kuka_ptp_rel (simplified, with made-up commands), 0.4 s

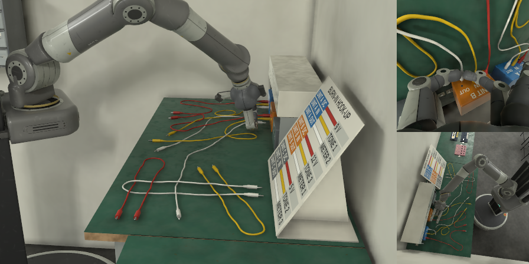R joints 52 55 50 93 -49 32 -51, 755 -127 30, 46 19 -87, 51 74 44, 2, tips 0 -15 159, 30 126 155, 0 10 161, -30 125 156. Torso joints 677. Base. Camera -120 -1391 560, 43 83 -35, 89 -46 0

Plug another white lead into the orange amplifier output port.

PTP_REL {A1 1.30, A2 1.20, A3 1.06, A4 -0.30, A5 0.03, A6 -1.61, A7 -1.64}
GRIP(0.0)
